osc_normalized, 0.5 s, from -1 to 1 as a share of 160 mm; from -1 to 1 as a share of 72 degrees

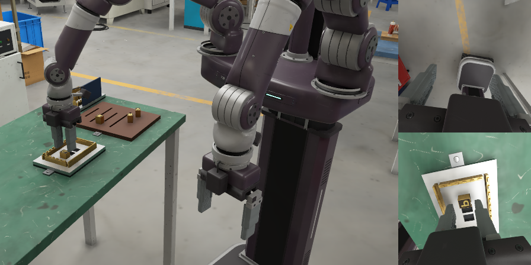R 463 -406 856, 0 0 -100, 33 -94 0, 35. L 484 204 967, 0 0 -100, 0 -100 0, 94. Base. Camera 980 567 1459, -66 -59 -46, -68 73 5

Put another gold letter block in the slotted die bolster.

[-0.571, -0.130, 0.137, 0.002, -0.002, -0.203, 0.25, 0.000, 0.000, 0.000, 0.000, 0.000, 0.000, -1.00, 0.000, 0.000, 0.000]
